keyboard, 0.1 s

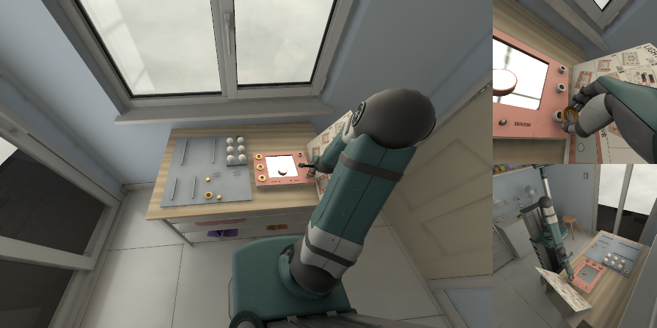R 329 689 489, 0 100 0, 40 0 92, 29, tips 15 25 124, 22 68 126, 4 69 126. Base. Head -5 52. Camera 1528, 0 79 62, 100 0 0

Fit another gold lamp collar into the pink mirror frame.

> a3 f1 w1 x15
